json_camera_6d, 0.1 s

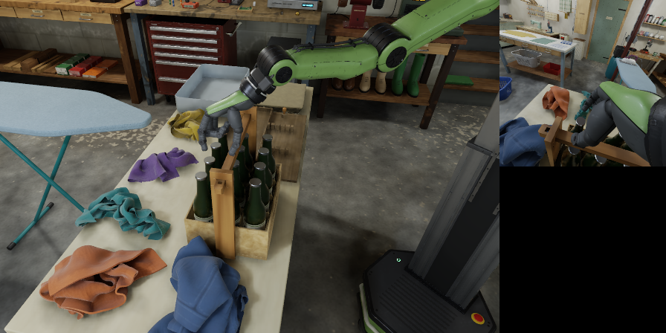R -71 -43 780, -12 95 28, -97 -17 19, 32, tips 15 16 124, 15 81 125, 6 43 75, -10 40 66. Base. Camera 773, 1 -79 -61
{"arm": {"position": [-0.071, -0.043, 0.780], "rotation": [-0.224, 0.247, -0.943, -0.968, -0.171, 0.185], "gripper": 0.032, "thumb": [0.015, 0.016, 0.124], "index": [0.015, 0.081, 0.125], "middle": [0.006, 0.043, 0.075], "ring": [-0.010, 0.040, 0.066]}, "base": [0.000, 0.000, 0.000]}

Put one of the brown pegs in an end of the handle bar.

{"arm": {"position": [-0.070, -0.043, 0.780], "rotation": [-0.223, 0.248, -0.943, -0.968, -0.171, 0.184], "gripper": 0.018, "thumb": [0.015, 0.025, 0.124], "index": [0.015, 0.069, 0.125], "middle": [0.006, 0.043, 0.075], "ring": [-0.010, 0.040, 0.066]}, "base": [0.000, 0.000, 0.000]}
